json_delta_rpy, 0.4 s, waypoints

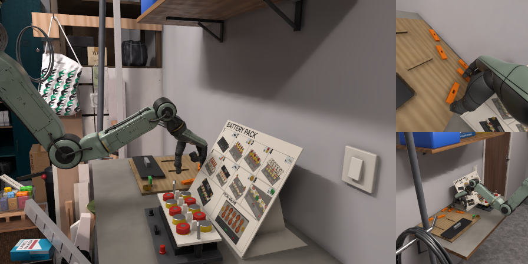R 566 -415 75, -1 0 -100, 89 -45 -1, 57, tips 19 4 149, 20 108 150, 8 53 90, -13 48 79. Base. Camera -422 -1006 453, 85 49 -20, 50 -87 2

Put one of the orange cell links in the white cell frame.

{"arm": {"position": {"x": -1.0, "y": -1.2, "z": -44.1}, "rotation": {"roll": -0.2, "pitch": -0.4, "yaw": -0.3}, "grip": 0.49, "thumb": {"thumb_x": 0.0, "thumb_y": 0.6, "thumb_z": -0.1}, "index": {"index_x": 0.0, "index_y": 0.0, "index_z": -0.1}, "middle": {"middle_x": 0.0, "middle_y": -0.1, "middle_z": -0.7}, "ring": {"ring_x": 0.0, "ring_y": 0.0, "ring_z": -0.4}}}
